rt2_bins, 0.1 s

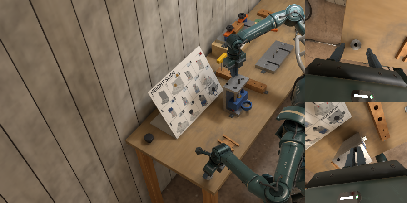R 481 -38 199, -1 -1 -100, -33 -95 1, 8. L 321 443 60, 31 -1 -95, -1 -100 0, 66. Base. Camera -235 1193 1531, 52 -46 -72, -77 -62 -15

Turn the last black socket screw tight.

0 128 128 128 128 127 87 254 128 128 128 128 128 128 102 128 128 128
